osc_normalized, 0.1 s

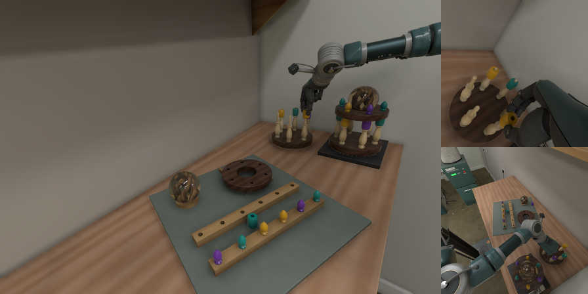R 530 -526 155, 5 -2 -100, 53 -85 4, 18, tips 15 29 124, 24 62 126, 6 62 125, -10 43 56, -22 41 51. Base. Camera 300 300 421, 57 -70 -44, -80 -60 -9

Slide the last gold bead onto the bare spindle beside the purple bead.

[-0.002, 0.000, -0.032, 0.000, 0.000, 0.000, 0.94, 0.000, 0.000, 0.000, 0.000, 0.000, 0.000, 0.000, 0.000, 0.000, 0.000, 0.000, 0.000, 0.000, 0.000, 0.000, 0.000, 0.000, 0.000]
